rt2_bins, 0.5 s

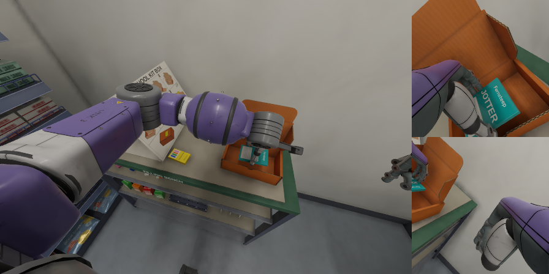R 417 -329 1088, 19 7 -98, 92 33 21, 0, tips 21 44 80, 17 48 125, 6 43 75, -10 40 66. L 479 -33 987, -1 0 -100, -100 1 1, 69, tips 14 1 124, 21 -83 125, 5 -83 125, -13 -78 121. Base. Head 20 46. Camera 124 27 1392, 65 24 -72, 34 -94 0

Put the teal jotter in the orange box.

0 128 128 128 128 128 128 255 128 128 128 128 128 128 128 128 128 128 128 128 140 127 76 128 128 128 111 128 128 128 128 128 128 128 128 128 128 128 128 128 128 128 128 128
